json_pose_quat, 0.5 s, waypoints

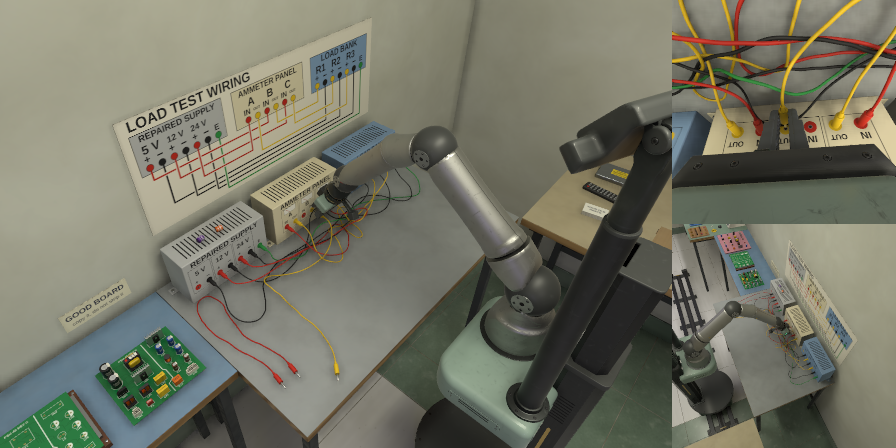R 717 -15 860, 50 0 -87, 0 100 0, 10. Base. Camera -112 799 1868, 51 -54 -67, -73 -68 -1
{"arm": {"position": [0.717, -0.015, 0.860], "rotation": [0.259, 0.002, 0.966, -0.001], "gripper": 0.010}, "base": [0.000, 0.000, 0.000]}

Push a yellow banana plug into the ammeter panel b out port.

{"arm": {"position": [0.726, -0.015, 0.859], "gripper": 0.000}}
